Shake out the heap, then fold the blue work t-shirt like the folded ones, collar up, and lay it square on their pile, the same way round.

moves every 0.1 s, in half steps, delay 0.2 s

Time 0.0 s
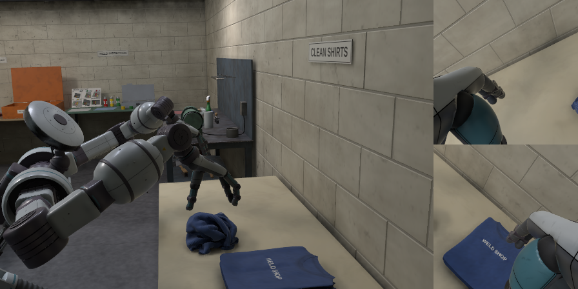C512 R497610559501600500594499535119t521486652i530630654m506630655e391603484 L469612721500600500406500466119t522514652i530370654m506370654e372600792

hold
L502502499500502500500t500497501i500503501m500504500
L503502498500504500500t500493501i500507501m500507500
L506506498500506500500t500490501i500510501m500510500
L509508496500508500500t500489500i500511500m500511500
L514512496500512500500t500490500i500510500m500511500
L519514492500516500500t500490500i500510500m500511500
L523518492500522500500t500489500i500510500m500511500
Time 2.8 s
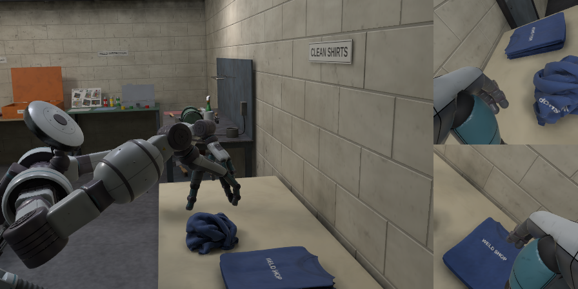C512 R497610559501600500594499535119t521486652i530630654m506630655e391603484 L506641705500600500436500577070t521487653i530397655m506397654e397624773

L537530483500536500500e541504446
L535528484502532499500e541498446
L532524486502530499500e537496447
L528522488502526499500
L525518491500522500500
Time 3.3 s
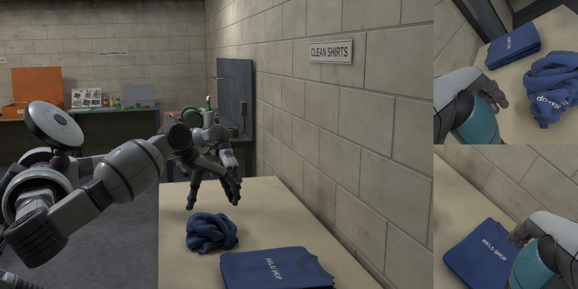C512 R497610559501600500594499535119t521486652i530630654m506630655e391603484 L515647702500600500459500591070t521487653i530397655m506397654e407626760

L519516492500518500500
L514512493500514500500
L510508493502510499500
L508506497502506499500
hold
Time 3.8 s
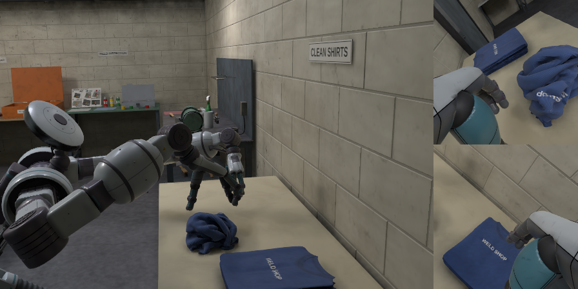C512 R497610559501600500594499535119t521486652i530630654m506630655e391603484 L520651700500600499476501597070t521487653i530397655m506397654e413625750

L503502501500502500500
hold
hold
hold
L492504496t500498500i500502500m500502500
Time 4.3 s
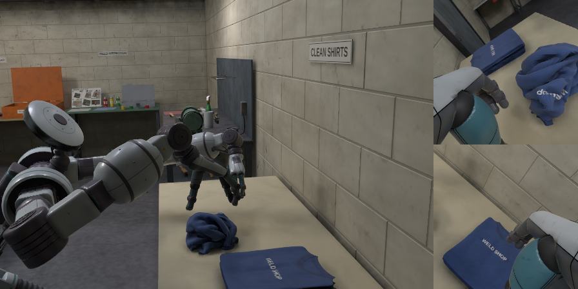C512 R497610559501600500594499535119t521486652i530630654m506630655e391603484 L521652699500600500478501598070t521487653i530397655m506397654e414625748

L484510491501502502500t500495500i500505500m500505500
L472520483501504502500
L464528476500504500500t500495500i500505500m500505500
L459538472500506500500t500496500i500504500m500504500e481530532
L461544473500508500500m500501500
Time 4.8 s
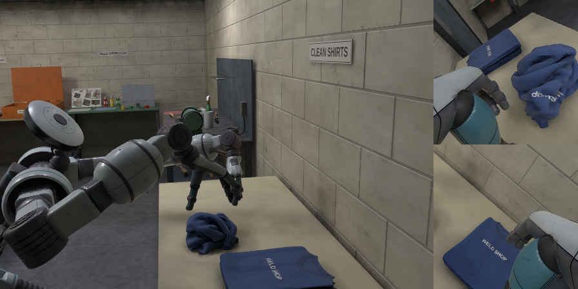C512 R497610559501600500594499535119t521486652i530630654m506630655e391603484 L515656695500600500480500598059t522482653i530402655m506402655e412629752

L466548477498508501500t501487498i500509499m500505499
L473550482498506501500t500499500i500501500m500501500
L481556486499504503500
L487558487
L491560489
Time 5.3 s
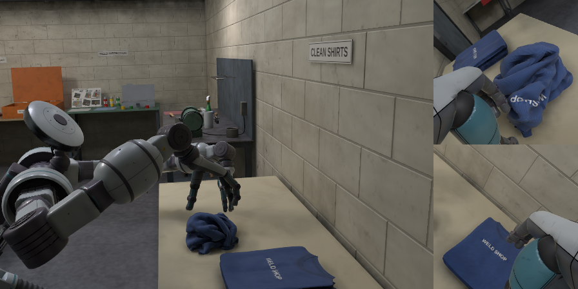C512 R497610559501600500594499535119t521486652i530630654m506630655e392603484 L508668691500600501486499599050t522477653i530407655m506406654e408638757

L496554493
L498544497e492520503
L499528498e495508503
Li500499500
L500506500
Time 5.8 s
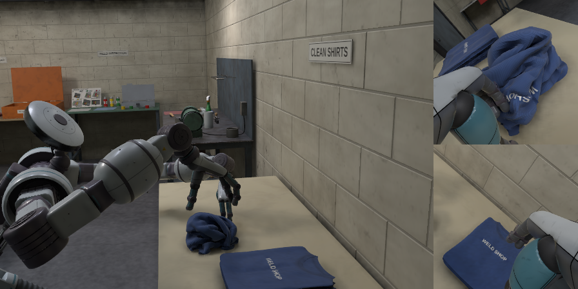C512 R497610559501600500594499535119t521486652i530630654m506630655e392603484 L506679689499600500486500599053t521479653i530406655m506405654e406644757

hold
hold
L500502500
L500504500m500499500
hold
L500504500
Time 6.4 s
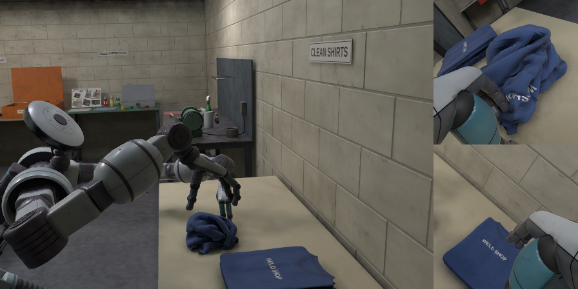C512 R497610559501600500594499535119t521486652i530630654m506630655e392603484 L506680689499600500486500599054t521479653i530405655m506405654e406644757

L500504500
L500506500
hold
hold
L500502500i501499500
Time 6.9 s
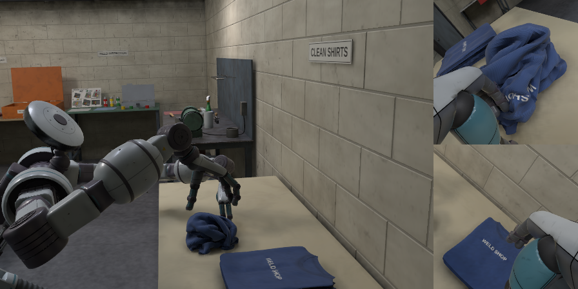C512 R497610559501600500594499535119t521486652i530630654m506630655e391603484 L506681689499600500486500599054t521479653i530405655m506404654e406645757

L500504500m500501500
hold
L500506500
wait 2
Li499500500
hold
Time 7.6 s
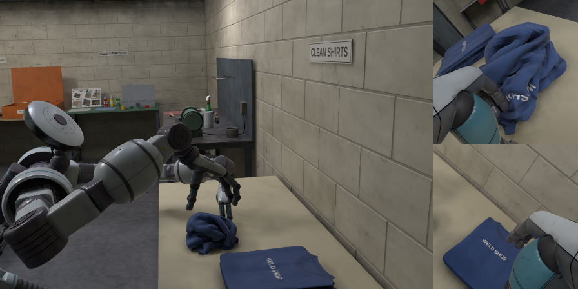C512 R497610559501600500594499535119t521486652i530630654m506630655e391603484 L506682689499600500486500599054t521479653i530405655m506405654e406645757

hold
L501504502
L501508502
L500508500
L500508500
L500508500m500500501
hold
